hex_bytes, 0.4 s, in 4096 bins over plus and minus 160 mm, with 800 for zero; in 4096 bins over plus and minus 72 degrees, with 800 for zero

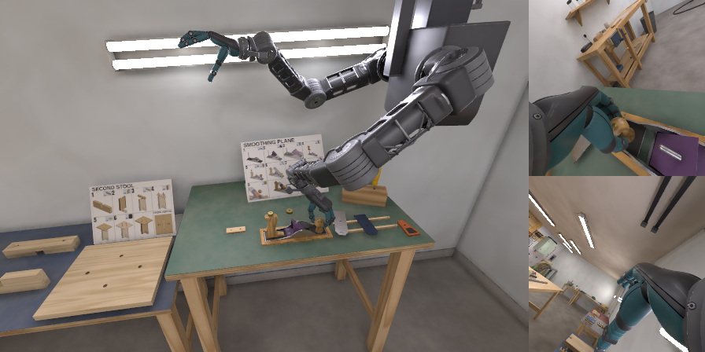R -205 29 801, -78 57 -27, -54 -82 -19, 96, tips 15 -12 123, 21 106 124, 4 106 125, -13 107 122. L 189 631 761, 1 100 0, -84 1 55, 34, tips 16 -21 124, 23 -71 125, 6 -71 125, -10 -43 56. Base. Camera 680, -3 47 88, 100 5 0

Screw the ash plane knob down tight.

8008008008008008000008008008008008008008008008008008008007FD7FB8028067FB8F1CC280885E8138077DA8098017D4811800800800800800800
